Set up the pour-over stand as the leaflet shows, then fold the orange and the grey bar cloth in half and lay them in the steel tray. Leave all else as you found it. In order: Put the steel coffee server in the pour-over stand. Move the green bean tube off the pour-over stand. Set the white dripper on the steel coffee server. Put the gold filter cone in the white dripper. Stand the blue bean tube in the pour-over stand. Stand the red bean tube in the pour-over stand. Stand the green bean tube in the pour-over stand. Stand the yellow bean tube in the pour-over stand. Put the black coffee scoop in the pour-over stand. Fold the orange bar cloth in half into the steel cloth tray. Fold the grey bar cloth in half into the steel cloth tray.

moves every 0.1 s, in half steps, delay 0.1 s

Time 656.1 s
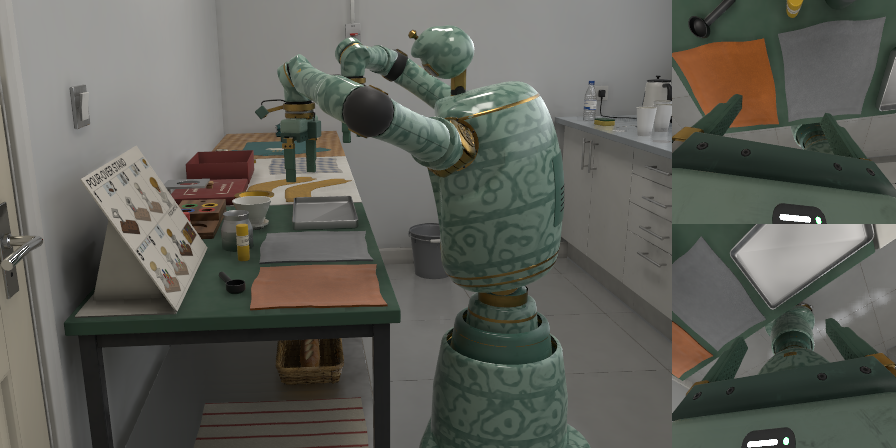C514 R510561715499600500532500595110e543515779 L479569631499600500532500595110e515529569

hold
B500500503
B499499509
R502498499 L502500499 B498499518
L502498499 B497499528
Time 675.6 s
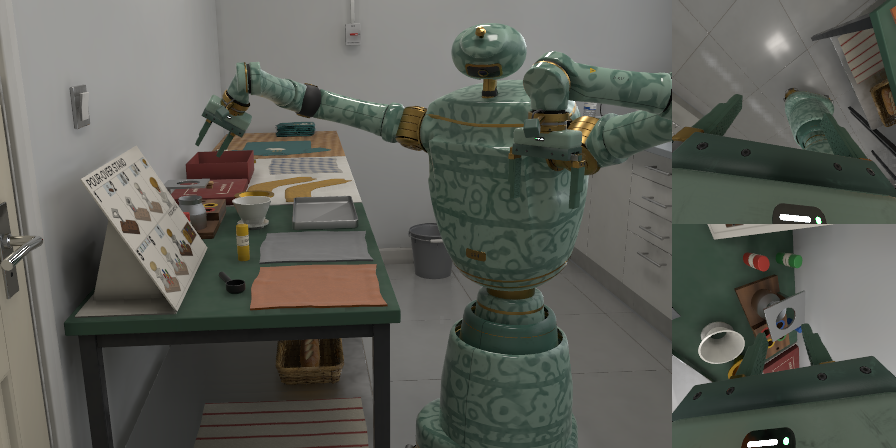C514 R415561686445580525416447486048e478537735 L590569557499600500432500574110e663529558

B519447505
B519447505
B517452504
B513462503
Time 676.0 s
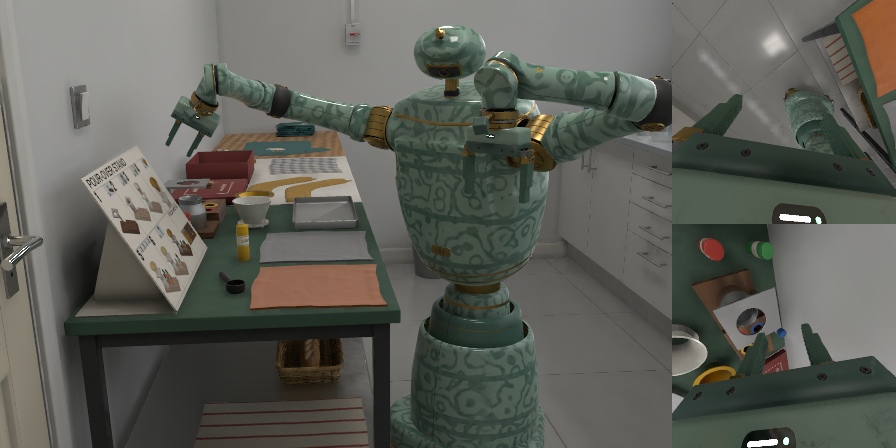C514 R394562695445580524416447485048e458537743 L571569568499600499431500573110e645529569

B508476502
hold
hold
R504496499
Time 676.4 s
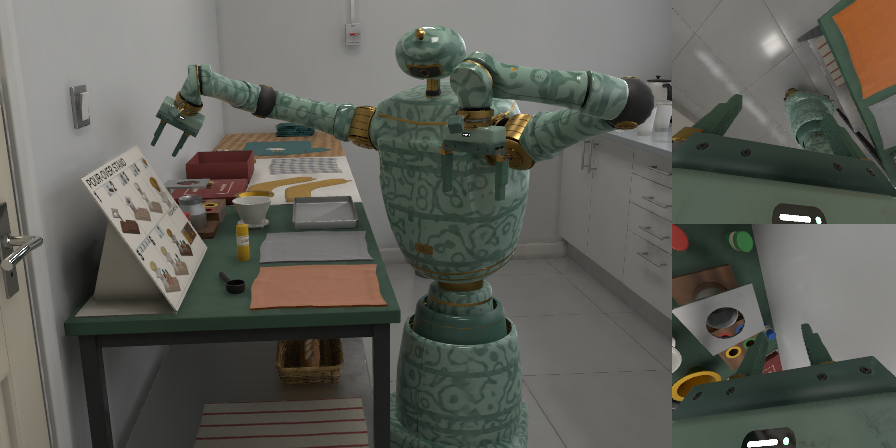C514 R386562698445580524416447484048e448537748 L564569572500600499431500572110e635528575

hold
hold
hold
hold
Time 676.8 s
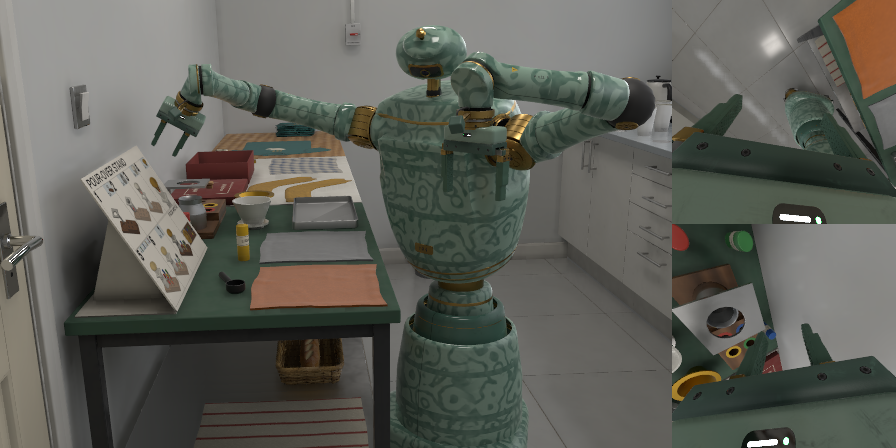C514 R386562698445580524416447484048e448537748 L564569572499600499431500572110e635529575

hold
hold
R498506494490506497500
R497514485481516494500
R493526473468526491500
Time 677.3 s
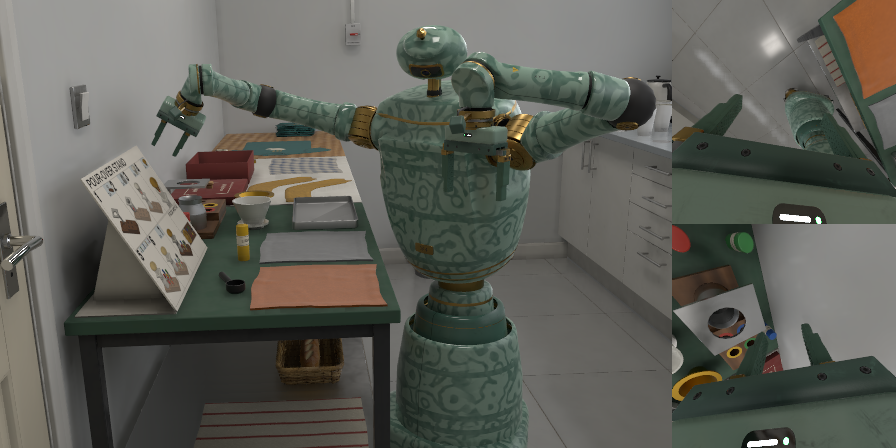C514 R386562697446581523416448487048e448537748 L564569572499600499431500572110e636529575

R490534463461534487500
R489536458455540483500
R489536458457542482500
R489536458459544481500
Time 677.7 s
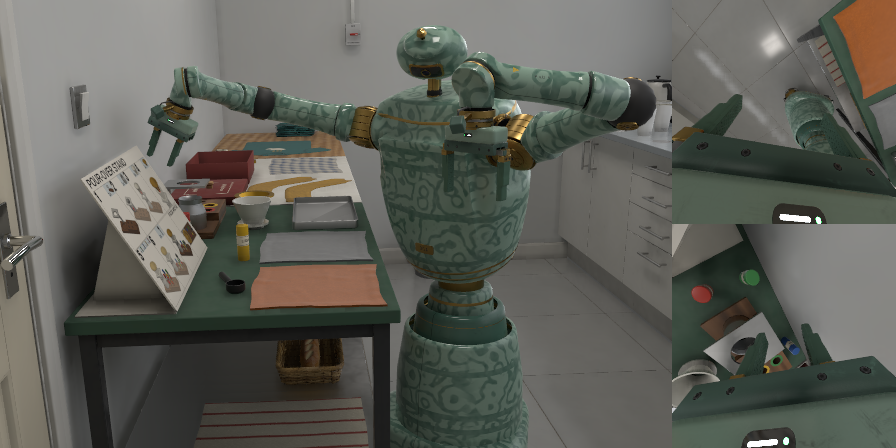C514 R384569690458590511412457520048e446538743 L564569572499600499431500572110e636529575

R489538458461544477500
R492540462462544476500
R491542464467542475500
R491548472475536479500
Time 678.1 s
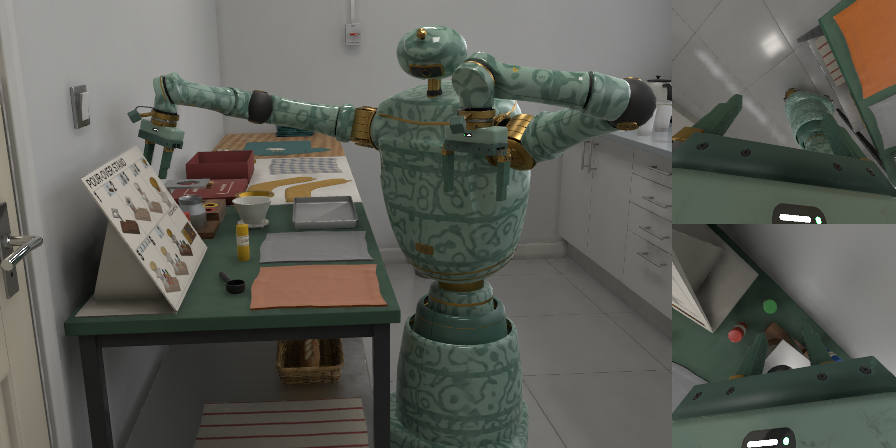C514 R382577682475597496419482556048e445541735 L564569572499600499431500572110e636529575

R491556477481526484500
R492552486490512493500
R495540494
R498520497498500501500
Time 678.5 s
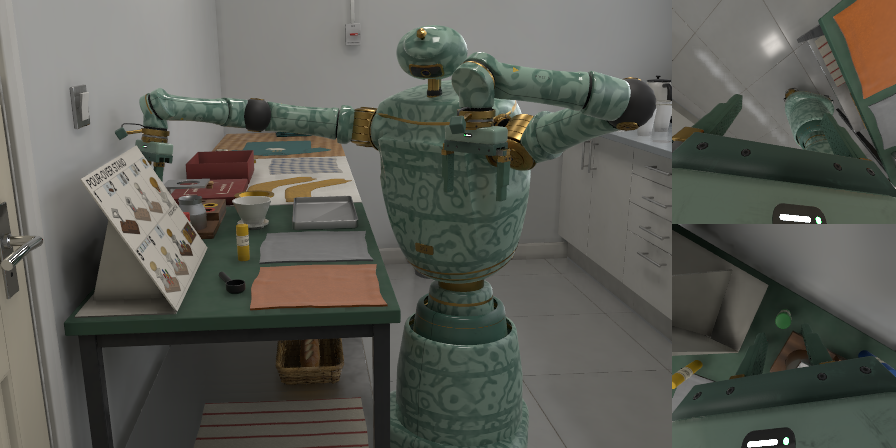C514 R380588677485598486431500572048e444545730 L564569572499600499431500572110e636529575

R500506500
hold
hold
R499516498
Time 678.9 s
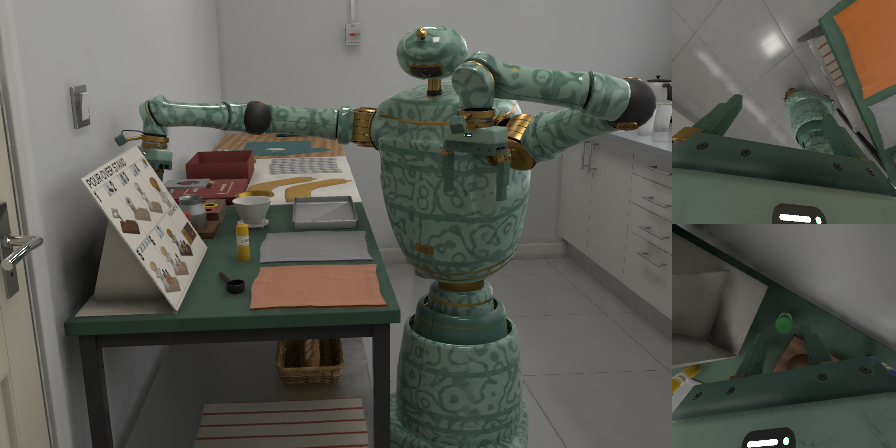C514 R380591676485598485431500572048e444547730 L564569572499600499431500572110e636529575

R496536495
R494552492
R494554492
R495544494
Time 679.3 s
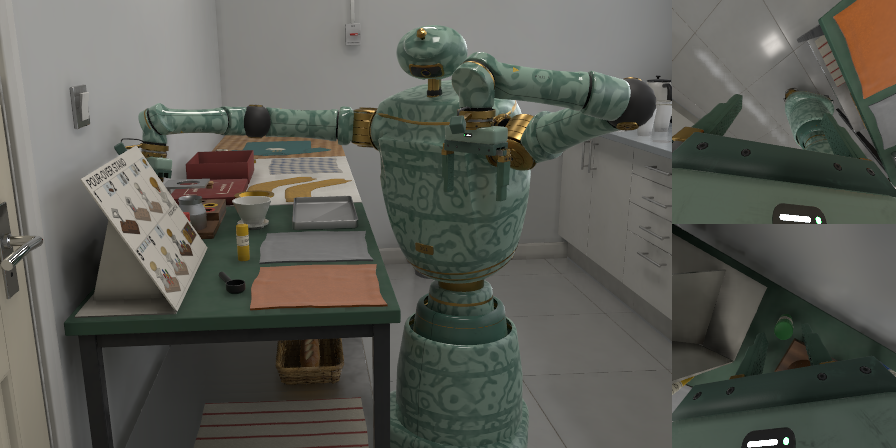C514 R379598675485598485431500572048e444550729 L564569572499600499431500572110e636529575

R496528498
R498512501501500502500
R500502500
hold
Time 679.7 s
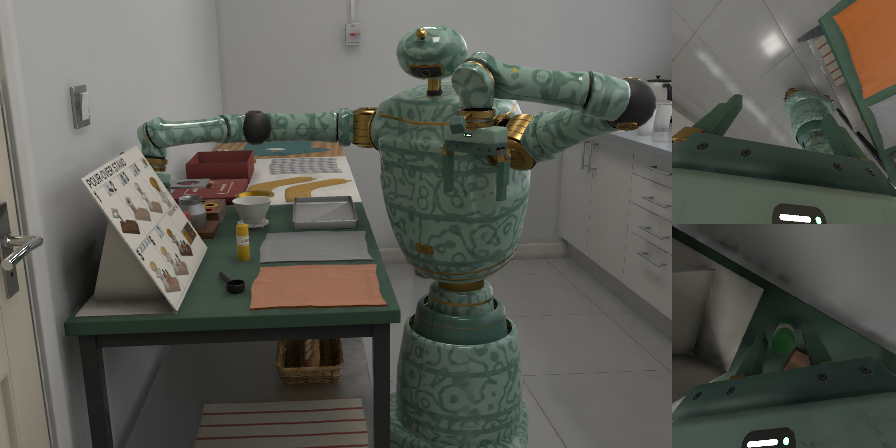C514 R378605674485598486431500572048e443553727 L564569572499600499431500572110e636529575

R500498500500500500467
hold
hold
R503498500
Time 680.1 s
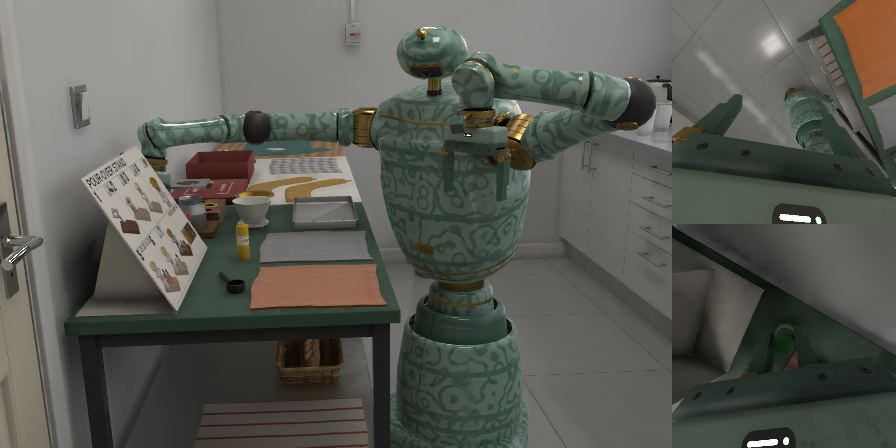C514 R378605674485598486431499572027e443553727 L564569572499600499431500572110e636529575

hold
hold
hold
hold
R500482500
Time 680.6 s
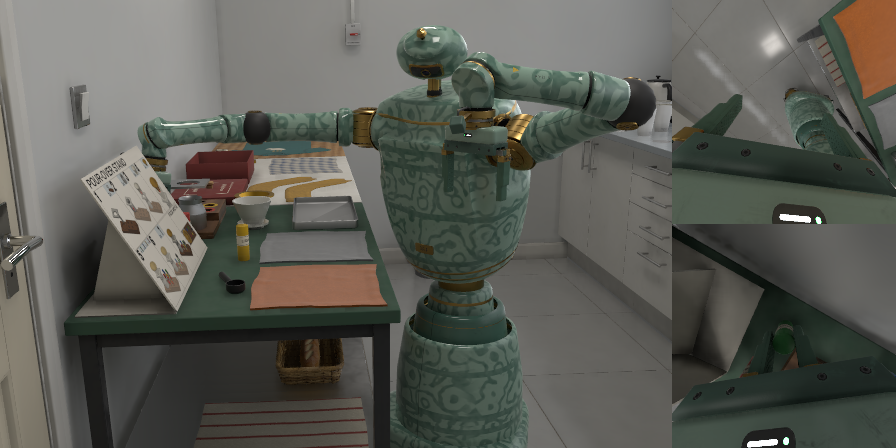C514 R378605674485598486431499572027e443553727 L564569572499600499431500572110e636529575

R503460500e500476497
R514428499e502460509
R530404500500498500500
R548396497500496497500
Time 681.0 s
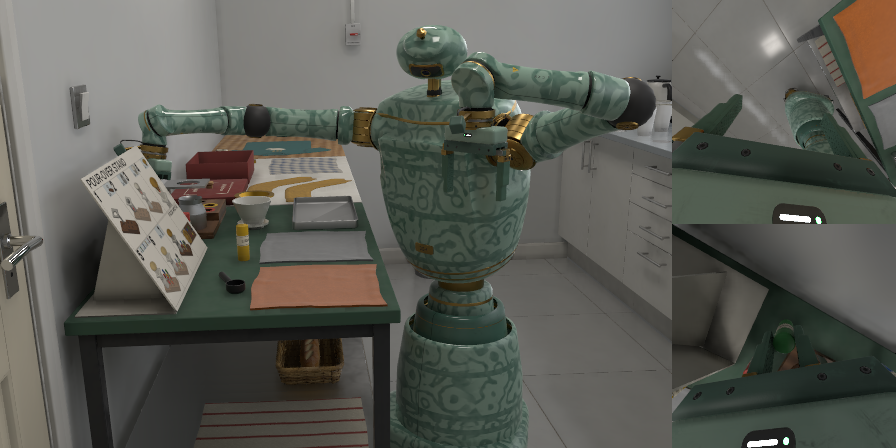C514 R380594674484598486431499572028e444549728 L564569572499600499431500572110e636528575

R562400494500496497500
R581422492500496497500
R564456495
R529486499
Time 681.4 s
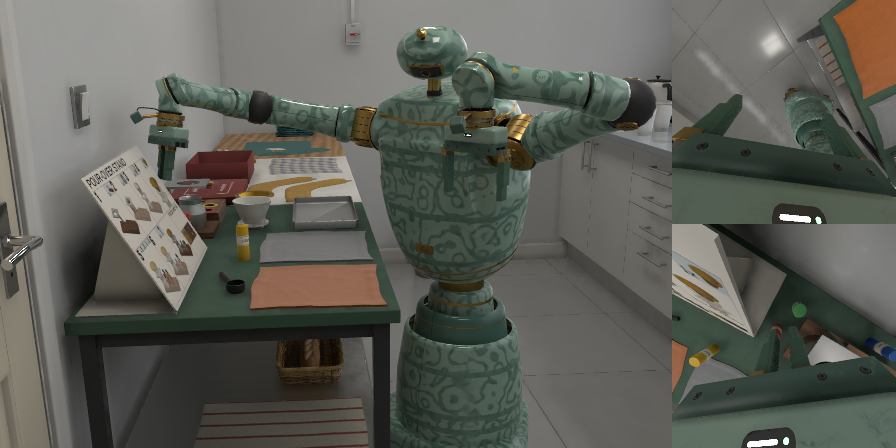C514 R394576673485598485429500570015e445540735 L564569572499600499431500572110e636529575

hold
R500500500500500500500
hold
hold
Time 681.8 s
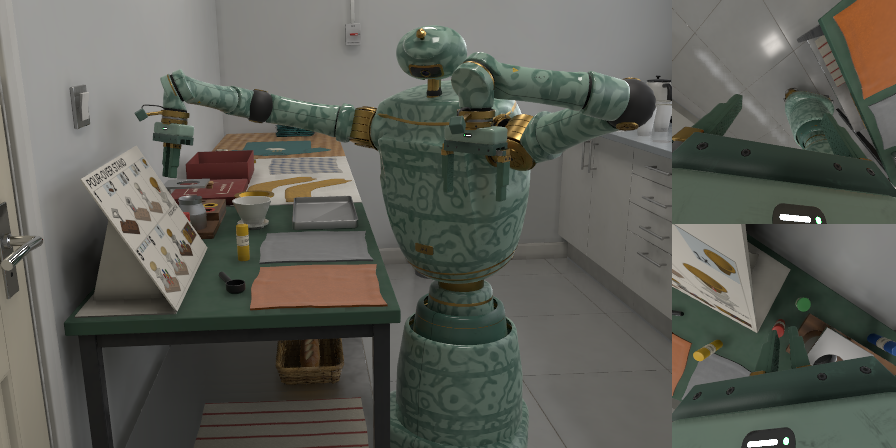C514 R395575673485598485429500570015e445539737 L564569572499600499431500572110e636529575

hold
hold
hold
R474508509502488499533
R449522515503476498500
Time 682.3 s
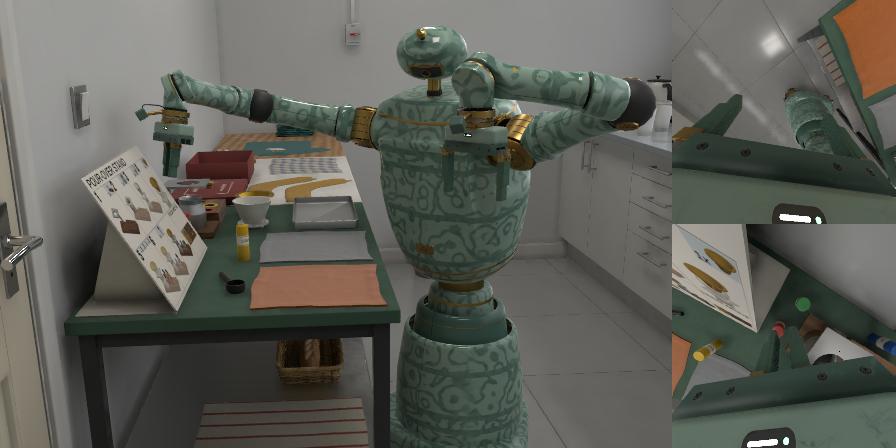C514 R393576673486598485426500568015e445540736 L564569572499600499431500572110e636529575

R443548514505468496500
R455566510505464496500
R473564510504470499500
R485548511503478500500
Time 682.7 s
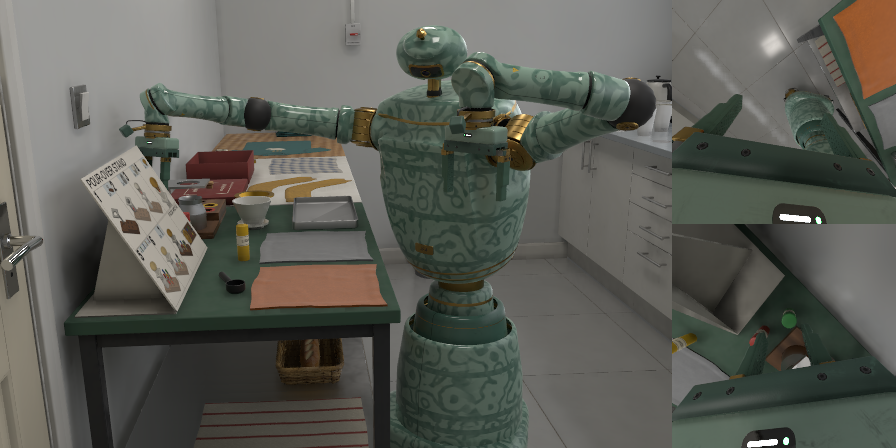C514 R384586675492599486414501551048e444544729 L564569572499600499431500572110e636529575

R494526509501488502500
hold
hold
hold
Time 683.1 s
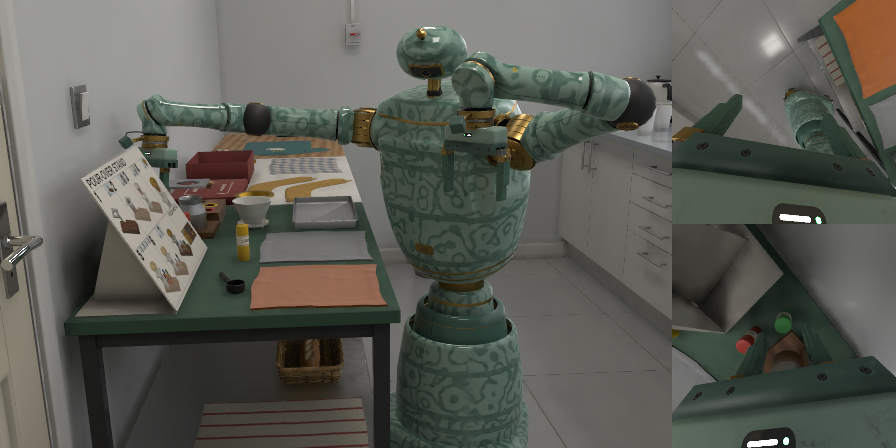C514 R383591676493599486410500545048e444548728 L564569572499600499431500572110e636529575

R499518498
R500538497499500498500
R499550496
R498550494
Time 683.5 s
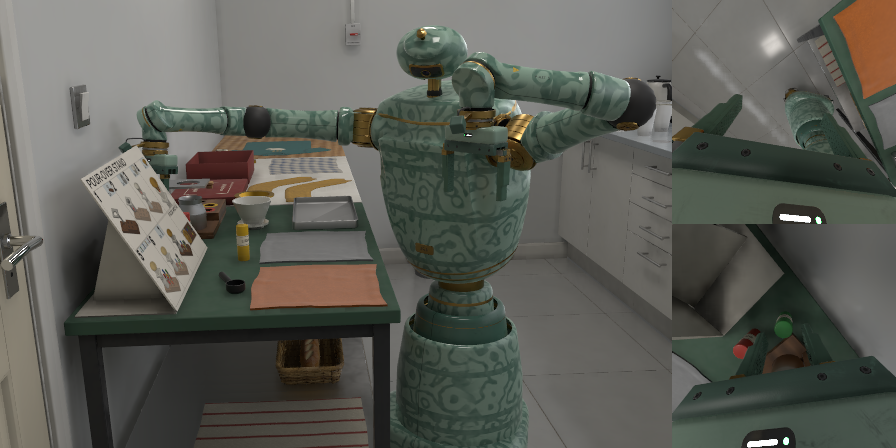C514 R383596676493599486410500545048e444550728 L564569572499600499431500572110e636529575

R498538494
R499526496
hold
hold
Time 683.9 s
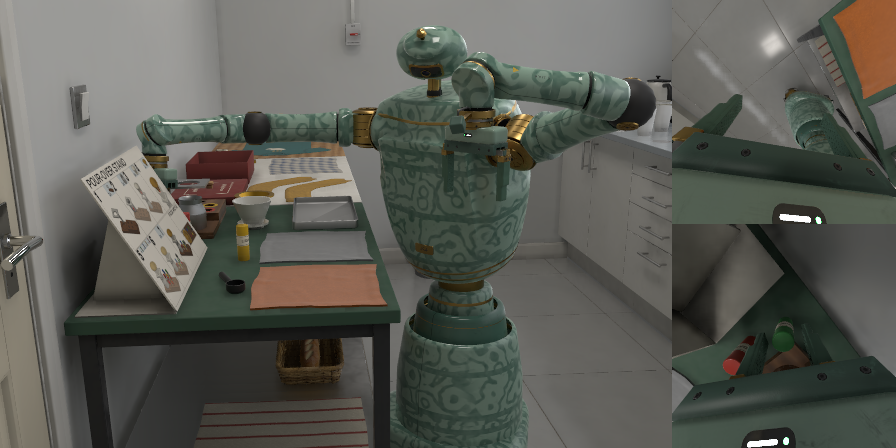C514 R382604675494599486410501545048e443554727 L564569572499600499431500572110e636529575

R501498502
R501500502500500500467
hold
R500498500
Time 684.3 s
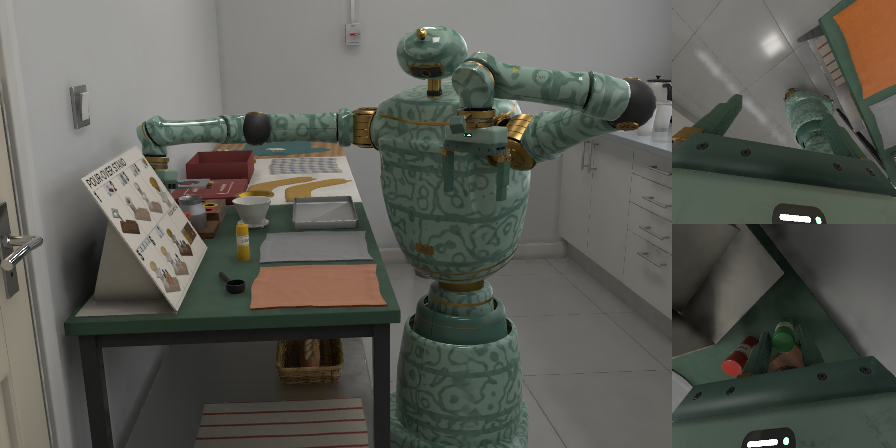C514 R382604675494599486411501545027e443554727 L564569572499600499431500572110e636529575

hold
hold
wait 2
R503482500
R504462499
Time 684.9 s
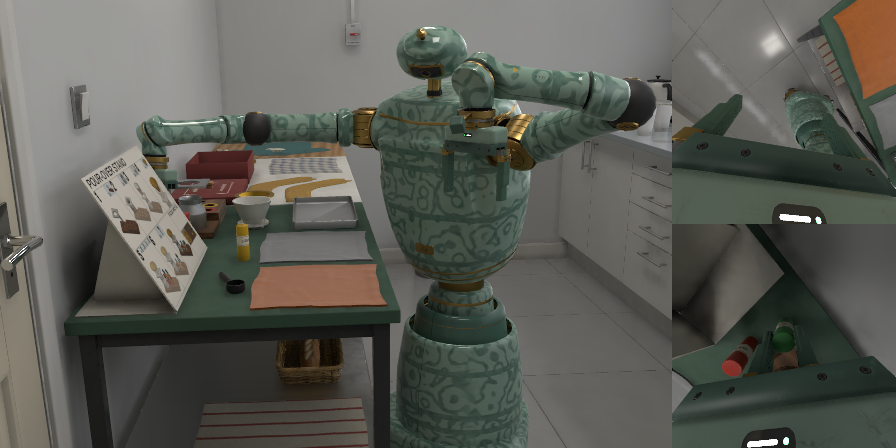C514 R382604675494599486410501545027e443554727 L564569572499600499431500572110e636529575

R513434498500504500500
R526414495500506500500e503454515
R544404492500510500500
R560406491500512500500
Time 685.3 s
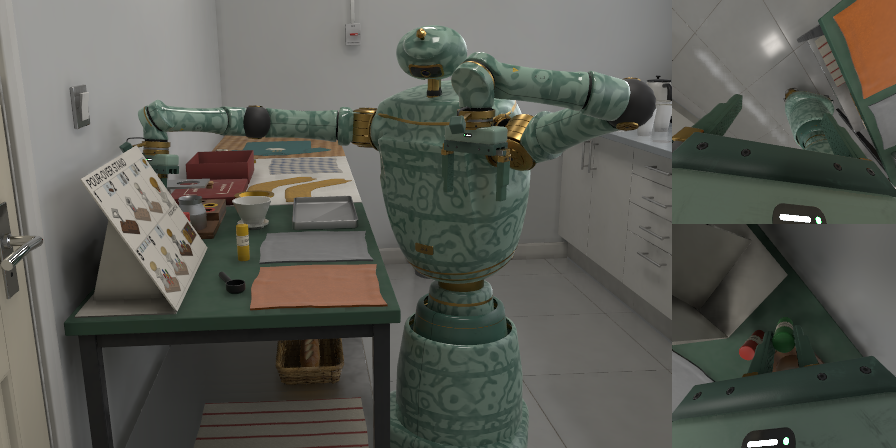C514 R385592674493599486412500547027e444548729 L564569572499600499431500572110e636529575

R578424488502512499500
R591446488502512499500
R601482495500512497500
R607518503500512497500
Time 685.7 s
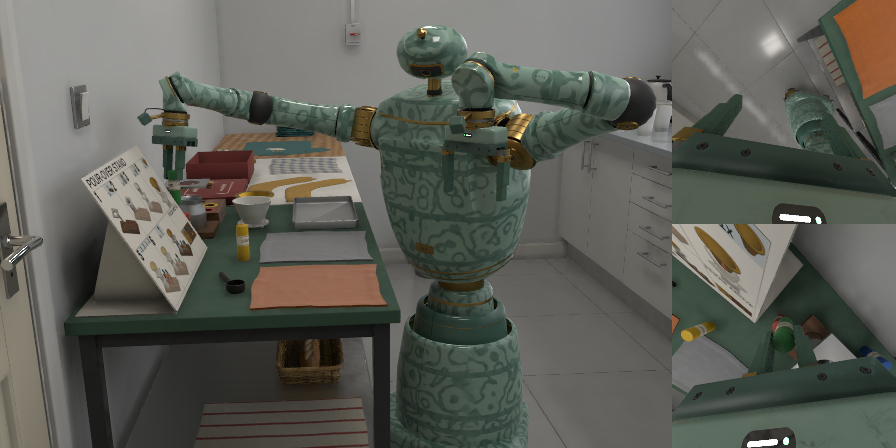C514 R400576672490599487416499554027e445540737 L564569572500600499431500572110e636528575

R605544512500514497500
R602558517500512497500
R594566520500512497500
R581572522500510497500
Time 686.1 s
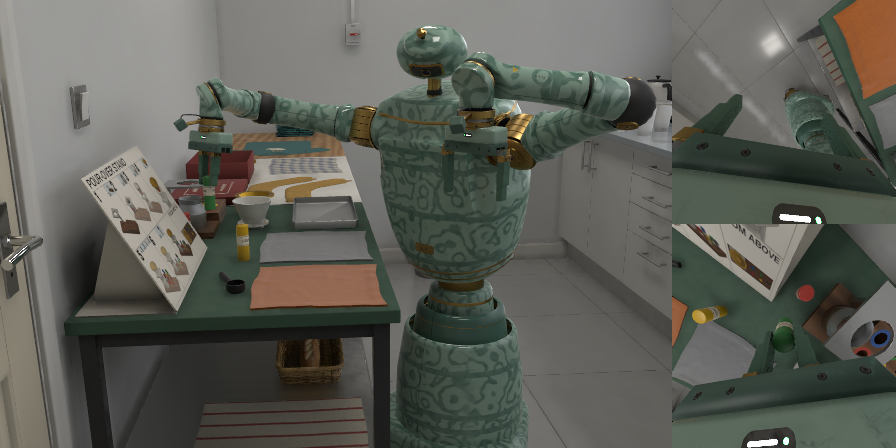C514 R421583673489599488421499562027e447542749 L564569572499600499431500572110e636528575

R556570519500508497500
R531562512
R514544505
R506528501
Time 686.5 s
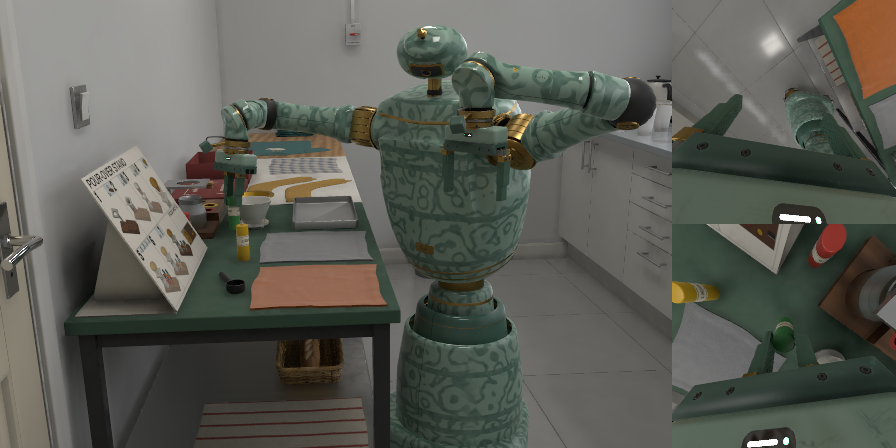C514 R433597677489599488425499566027e448547755 L564569572499600499431500572110e636528575

R503514500
hold
hold
hold
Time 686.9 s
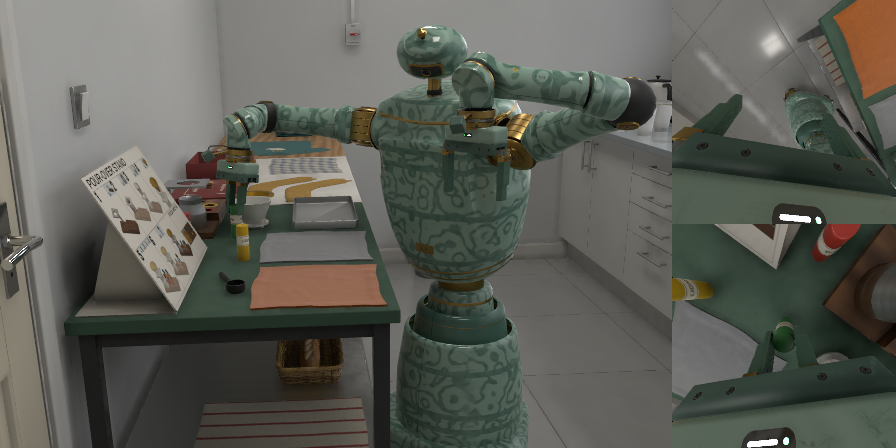C514 R433601677489599488425499566027e448549755 L564569572499600499431500572110e636528575

hold
R500498503499500498500
R500500503
R500506503
R501508502
R501508502
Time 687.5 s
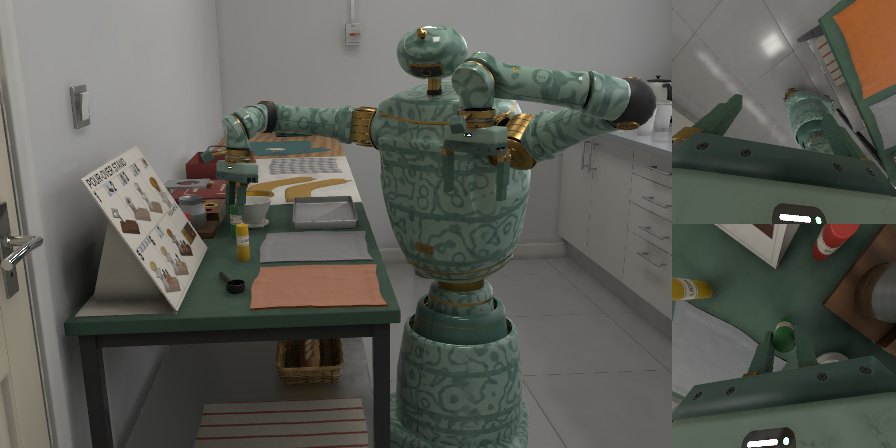C514 R433602677490599488425500566027e448549756 L564569572499600499431500572110e636528575

R501508502
R500510500
R500510500
R503508500
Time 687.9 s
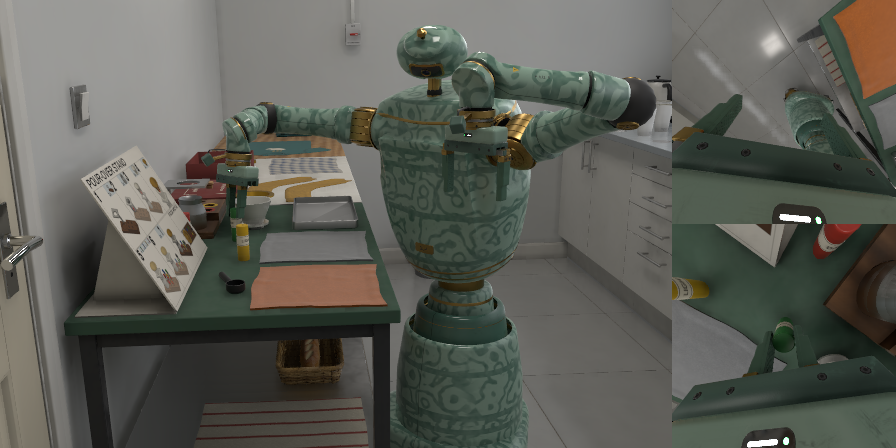C514 R433604677490599488425500566027e448550756 L564569572499600499431500572110e636528575

R503506500
hold
R500500500500500500500
hold
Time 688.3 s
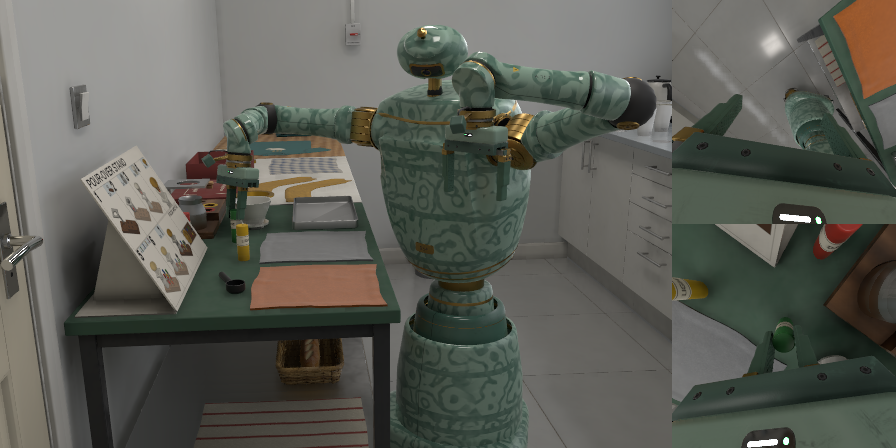C514 R433604677489599488425500566027e448550756 L564569572499600499431500572110e636528575

hold
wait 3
R501500502500500500513
R501500502500500497500
hold
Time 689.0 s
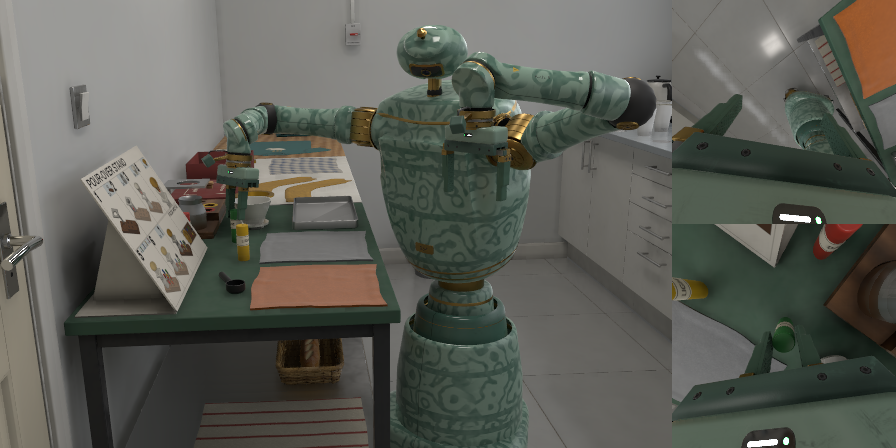C514 R433604677489599488425500566040e448550756 L564569572499600499431500572110e636528575

R503490500500500500500
R504476502
R508456504501498502500
R512434503502496503500
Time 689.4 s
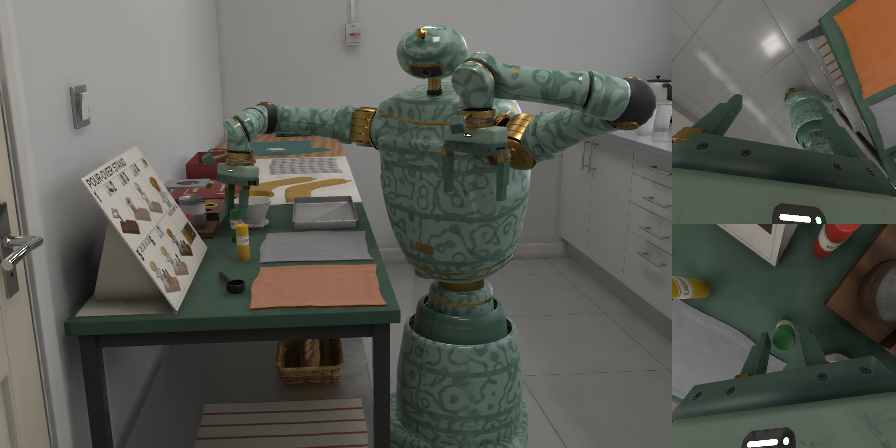C514 R433602677490599488425500566040e448550756 L564569572499600499431500572110e636528575

R536434488511486512500
R568448467521472522500
R592468450530462530500
R601482441534458532500
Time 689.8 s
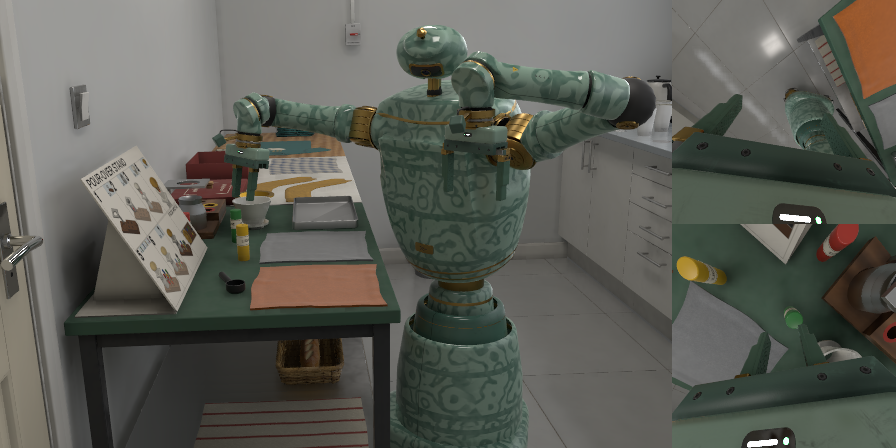C514 R441590675482598494419489557040e447543750 L564569572499600499431500572110e636528575

R596490445533462528500
R582492452531468522500
R556494469522478513500
R525496487510490507500
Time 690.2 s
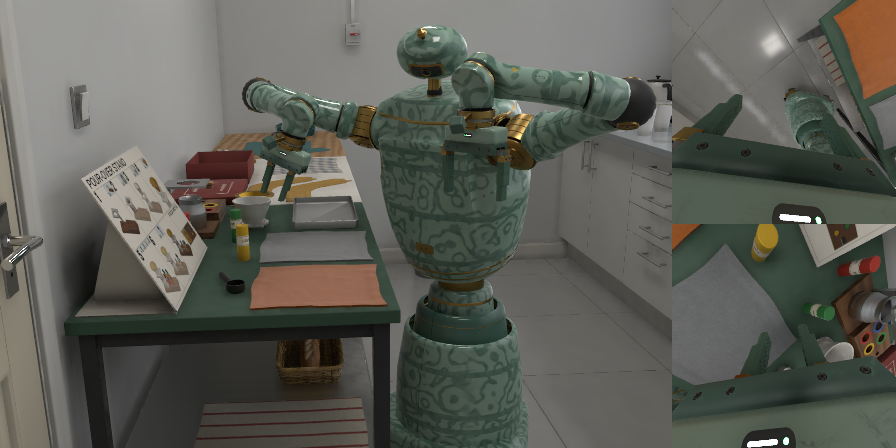C514 R460588664462592509412461528040e448530723 L564569572500600499431500572110e636528575

hold
hold
hold
hold
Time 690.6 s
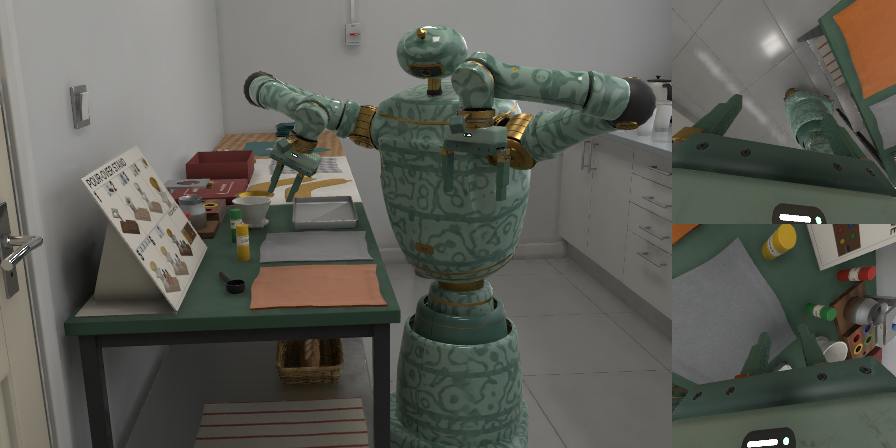C514 R463587662458590511413457523040e450527717 L564569572499600499431500572110e636528575

hold
R502498499
hold
hold
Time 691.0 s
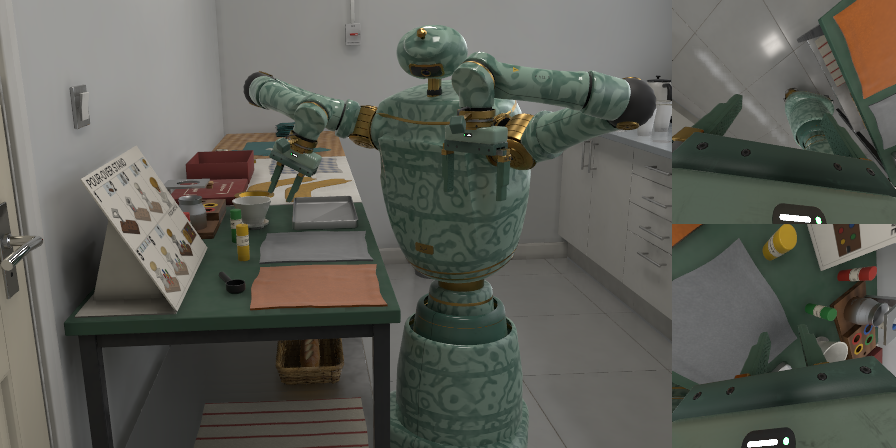C514 R464587662458590511413457523040e450527717 L564569572499600499431500572110e636528575

hold
B500500498
B500500489
B500499473
B499498456
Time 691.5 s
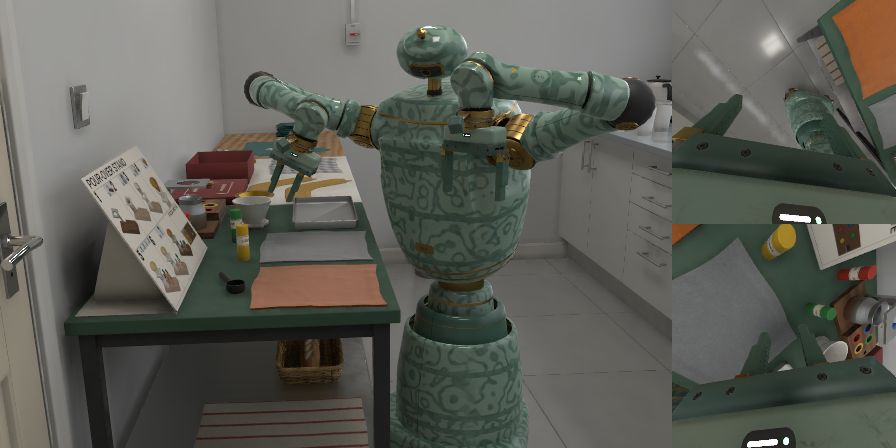C514 R463587663458590512413457524040e450527719 L563569572499600499432500573110e634528574

R498500504499500498500 B499498443
B499498435
B499497434
B499497440
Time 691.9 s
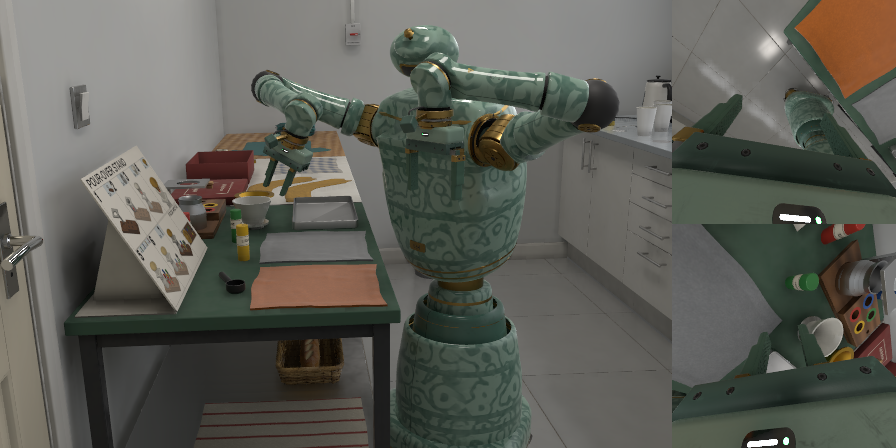C514 R458587683461591518417457537040e453527740 L542569578499600499444500583110e613528569

B500498453
B500499468
hold
hold
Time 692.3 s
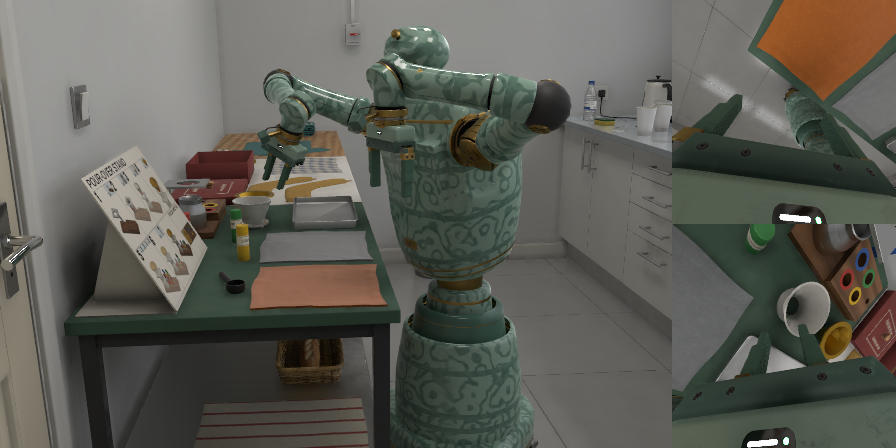C514 R455587701464591523423458548040e459527759 L524569586499600499456500590110e593528567

R502498499
hold
hold
hold
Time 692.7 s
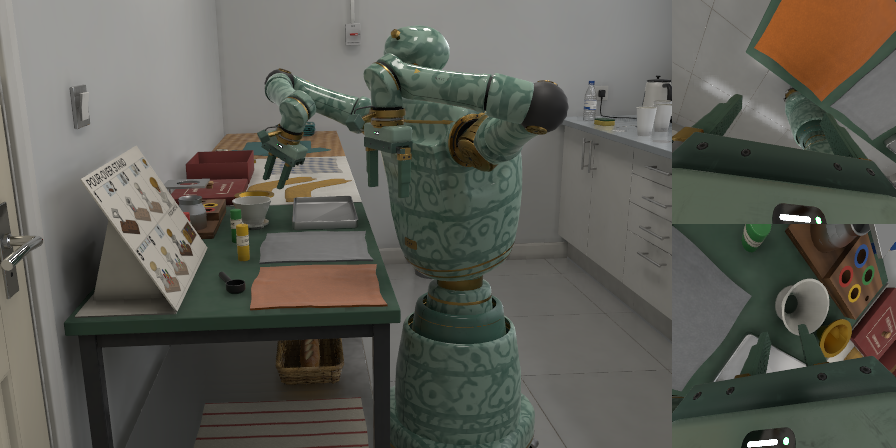C514 R456587702464591523424458548040e459527759 L524569586499600499456500590110e593528567

R501502502
R495518506
R488534511501500502500
R487538512
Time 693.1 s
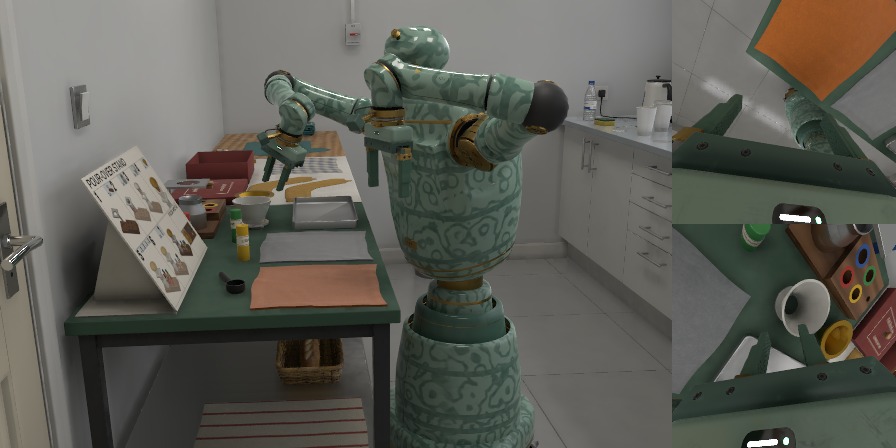C514 R455590702464590523424457548040e459528759 L524569586499600500456500590110e593528567

R490532510
R495518506
hold
hold
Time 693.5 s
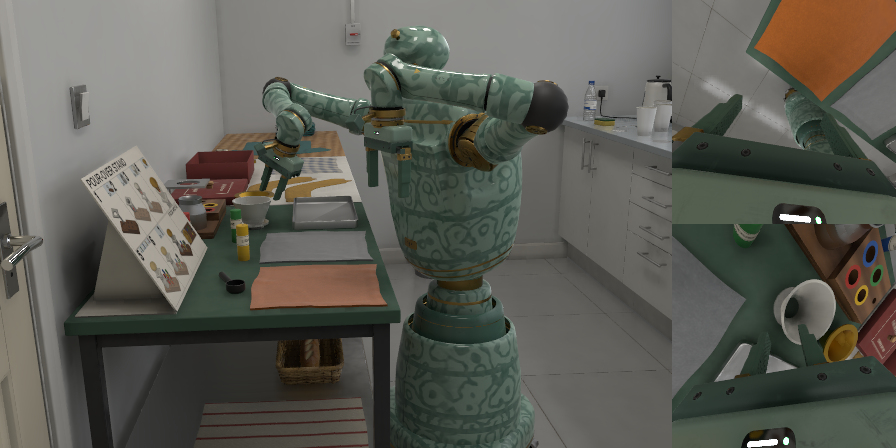C514 R453595704464590524424457548040e457533761 L524569586499600500456500590110e593528567

hold
hold
R501500502
hold
hold
R501498502
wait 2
R492516503498502501500
R486534505
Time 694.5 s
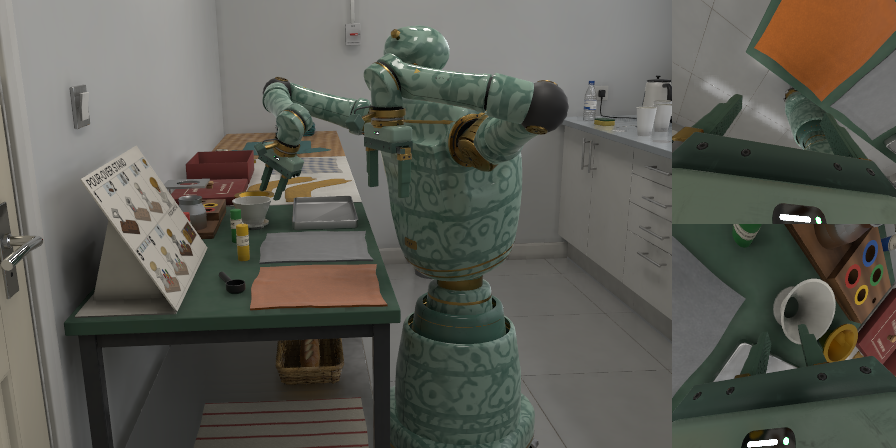C514 R453595704463590523424457548040e458533761 L524569586499600500456500590110e593528567

R483546510
R484544512
R487534509
R492522506
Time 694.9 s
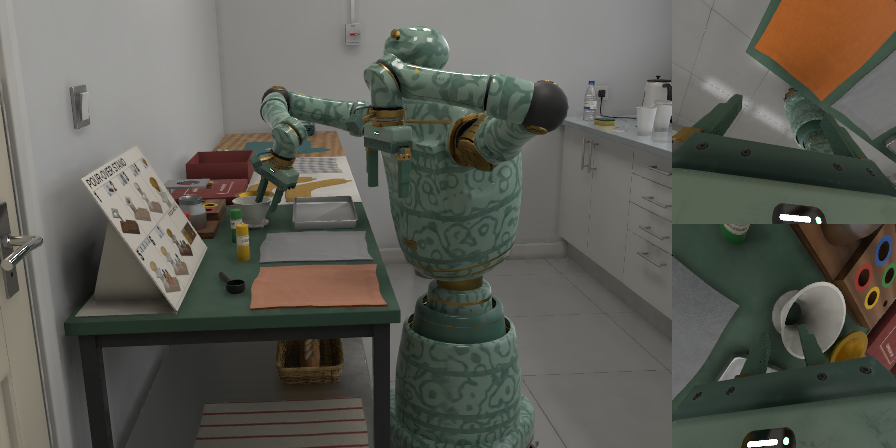C514 R449604706464590523424457549040e456540763 L524569586499600500456500590110e593528567

R495512504
hold
hold
R502498499500500500460
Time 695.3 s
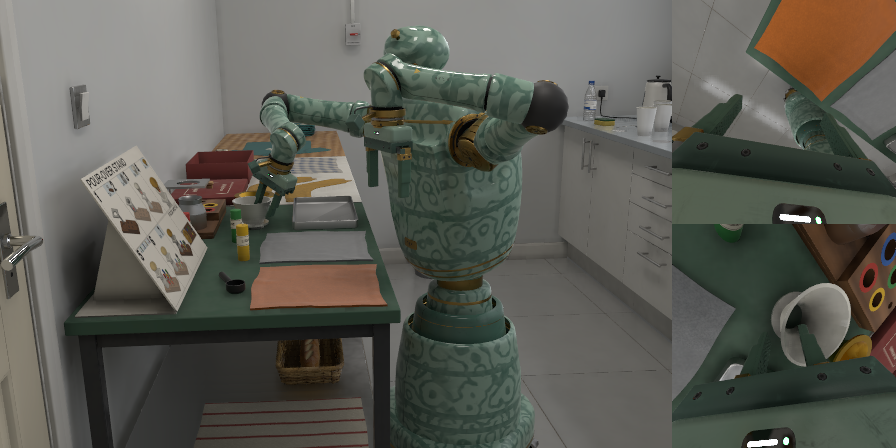C514 R448607707464590523424457549040e456542764 L524569586499600500456500590110e593528567

hold
hold
hold
hold
hold
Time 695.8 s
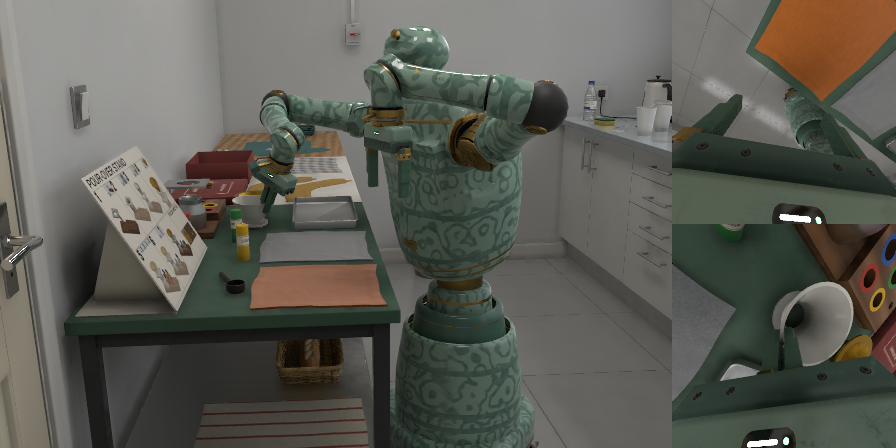C514 R448607707464590523424457549004e456542764 L524569586499600500456500590110e593528567

R501480502
R498462501e504486505
R492434496500498500500e508468507
R481412491500496500500
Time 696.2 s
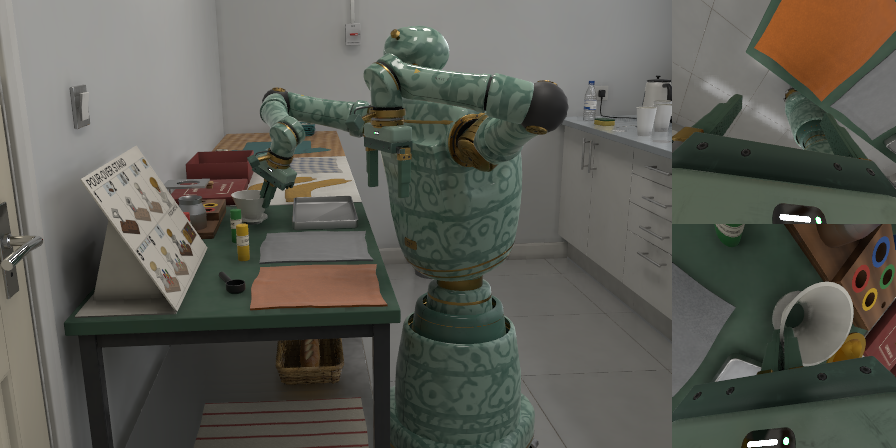C514 R448602707464590523424457549004e456541765 L524569586499600500456500590110e593528567

R469394485500494500500
R463392480501494502500
R452394476501494502500
R441400474500494503500
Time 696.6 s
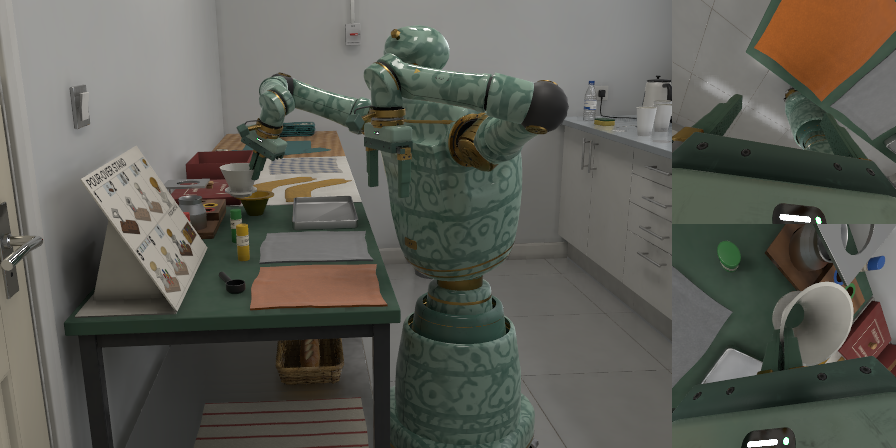C514 R441581703463591522422457546004e459530764 L524569586499600499456500590110e593528567

R430412472500494503500
R420426472500494503500e496494461
R407454474501494502500
R402484478500494503500
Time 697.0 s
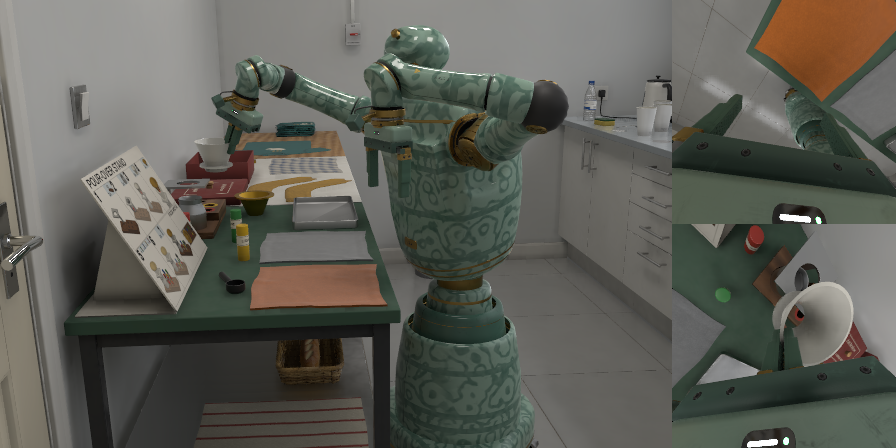C514 R423563696463591520420458542004e459525755 L524569586499600499456500590110e593528567

R417514489
R442530498500498503500
R468532504
R485526503
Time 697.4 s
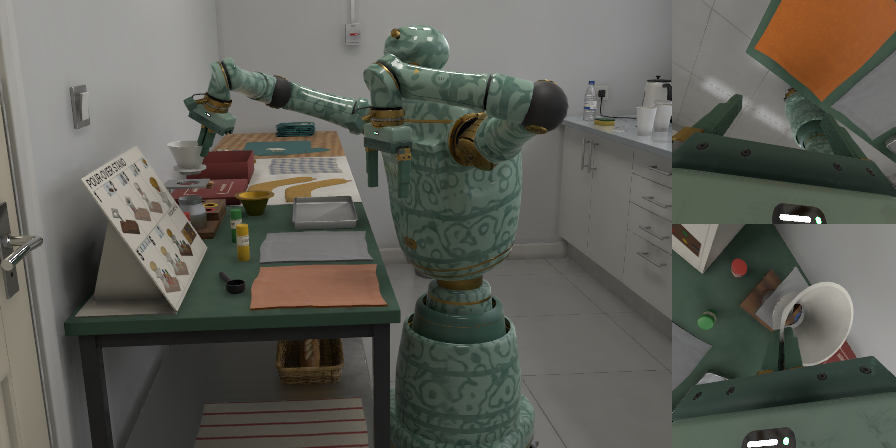C514 R410566695463591519419458541004e457531751 L524569586499600499456500590110e593528567

R495516504
hold
hold
hold
R501498502498500501500
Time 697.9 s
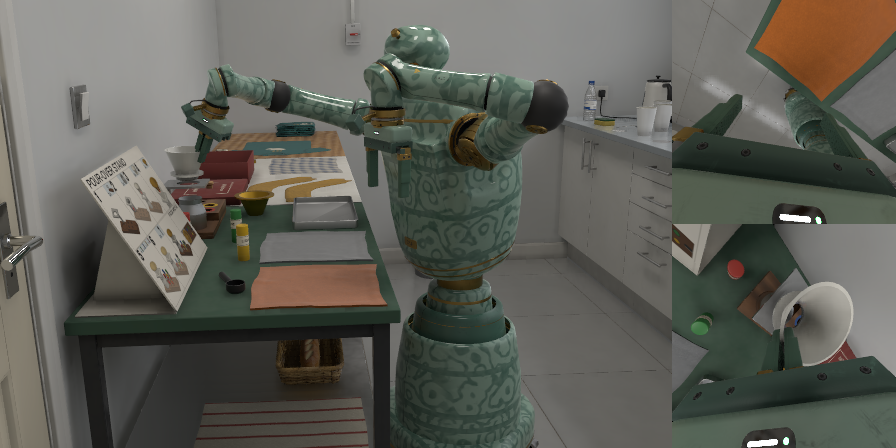C514 R409569695462591519419458541004e456534751 L524569586499600500456500590110e593528567

R501500504495500496500
R501504504494500495500
R501506502
R503508500
